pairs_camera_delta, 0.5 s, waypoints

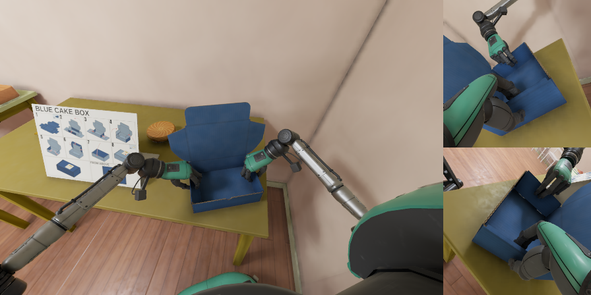R 126 125 660, 0 68 73, -98 14 -13, 8, tips 15 33 123, 23 54 123, 6 58 122, -10 43 54, -22 42 51. L -114 146 611, 25 64 73, -94 34 3, 14, tips 15 -35 123, 24 -64 126, 6 -65 124, -10 -41 61, -21 -40 55. Base. Head -18 42. Camera 592, 2 -71 -70

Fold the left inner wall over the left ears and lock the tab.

R: position x=+2 y=+12 z=+9 rotation rx=-2.1 ry=+0.2 rz=+0.5 grip=-8 thumb thumb_x=+2 thumb_y=+16 thumb_z=-5 index index_x=-1 index_y=-1 index_z=-1 middle middle_x=+0 middle_y=+0 middle_z=+0 ring ring_x=+0 ring_y=+0 ring_z=+2 little little_x=+1 little_y=+0 little_z=+1 | L: position x=-3 y=+2 z=+2 rotation rx=+2.2 ry=+7.8 rz=-7.9 grip=-14 thumb thumb_x=+2 thumb_y=-17 thumb_z=-7 index index_x=-2 index_y=+15 index_z=-6 middle middle_x=-1 middle_y=+12 middle_z=-5 ring ring_x=+0 ring_y=-1 ring_z=-1 little little_x=+0 little_y=+0 little_z=+0 | base forward=+0 left=+0 turn_left=+0.0
